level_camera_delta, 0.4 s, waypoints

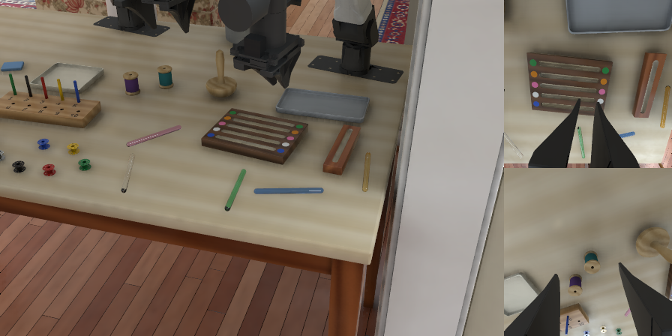R -177 470 1223, 1 100 -10, 90 -5 -43, 75. L 39 472 966, -1 100 4, 86 3 -51, 20. Camera 1366, -1 56 83, 100 2 0

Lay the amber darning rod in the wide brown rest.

R500500500 L605553402489469477499
